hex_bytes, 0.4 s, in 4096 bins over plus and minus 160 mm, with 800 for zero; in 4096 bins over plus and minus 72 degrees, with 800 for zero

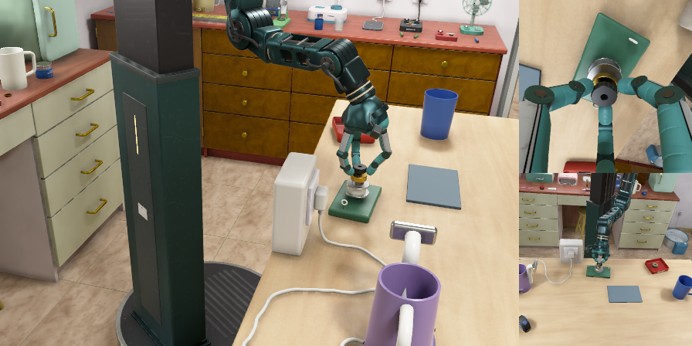R 232 542 1098, 0 100 0, -90 0 43, 31, tips 0 -25 152, 22 12 152, -19 11 152. Base. Camera 638, 1 46 89, 100 -2 0

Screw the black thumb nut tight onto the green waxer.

7F68017CC800800800B088007C77F98248178017D3824800800800800
